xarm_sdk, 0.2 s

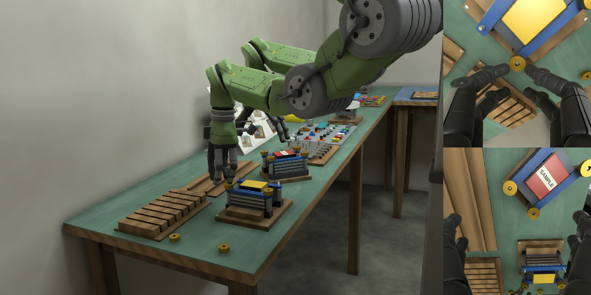R 416 -198 150, 0 0 -100, -100 0 0, 126, tips 18 -80 143, 18 80 143, -18 80 143, -18 -80 143. L 411 57 109, 7 7 -100, -71 71 0, 18, tips 18 17 147, 18 -17 146, -18 -17 147, -18 17 146. Base. Camera -89 858 464, 50 -82 -28, -86 -50 -7
right.set_servo_cartesian([416.4, -197.7, 150.1, 179.8, -0.1, -89.8])
right.set_gripper_position(850)
right.move_thumb(18.5, -79.9, 143.4)
right.move_index(18.4, 79.9, 143.4)
right.move_middle(-18.4, 80.0, 143.1)
right.move_ring(-18.4, -80.0, 143.3)
left.set_servo_cartesian([410.7, 56.9, 109.1, 179.9, 5.6, -135.1])
left.set_gripper_position(122)
left.move_thumb(18.4, 16.8, 146.6)
left.move_index(18.4, -17.3, 146.1)
left.move_middle(-18.4, -16.7, 146.5)
left.move_ring(-18.4, 17.2, 146.4)
base.move(0.0, 0.0, 0.0)

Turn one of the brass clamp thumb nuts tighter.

right.set_servo_cartesian([416.5, -197.6, 150.1, 179.7, -0.1, -89.8])
right.move_thumb(18.5, -79.8, 143.5)
right.move_index(18.4, 79.9, 143.6)
right.move_middle(-18.4, 79.4, 143.5)
right.move_ring(-18.4, -79.5, 143.9)
left.set_servo_cartesian([402.8, 61.6, 104.1, 179.9, 5.6, -105.9])
left.move_thumb(18.3, 16.7, 146.4)
left.move_index(18.4, -18.1, 146.6)
left.move_middle(-18.4, -16.8, 146.5)
left.move_ring(-18.4, 17.2, 146.3)
base.move(-0.1, 0.1, 0.0)
